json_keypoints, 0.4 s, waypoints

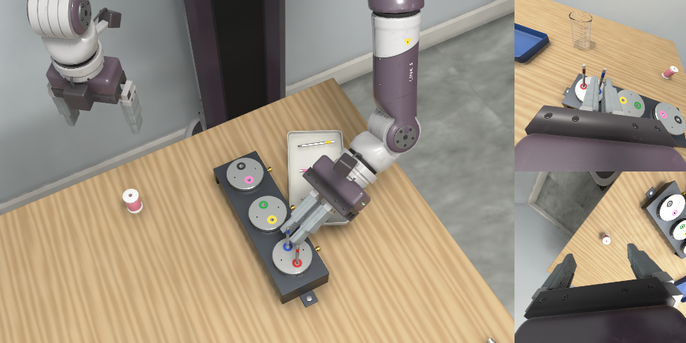R 359 -321 213, 0 0 -100, 44 90 0, 94. L 578 -78 97, 35 -83 -44, -92 -39 0, 12. Camera 1004 -222 983, -53 11 -84, 27 96 -4
{"right": {"points": [359.1, -321.2, 332.9, 334.1, -371.8, 212.7, 384.7, -269.6, 213.2]}, "left": {"points": [536.6, 21.4, 150.1, 563.6, -83.9, 97.0, 592.8, -71.6, 96.9]}}

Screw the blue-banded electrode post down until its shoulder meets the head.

{"right": {"points": [359.1, -320.8, 333.1, 334.1, -371.4, 212.8, 384.7, -269.2, 213.3]}, "left": {"points": [533.7, 21.2, 122.4, 565.3, -92.8, 97.0, 594.5, -80.3, 96.9]}}
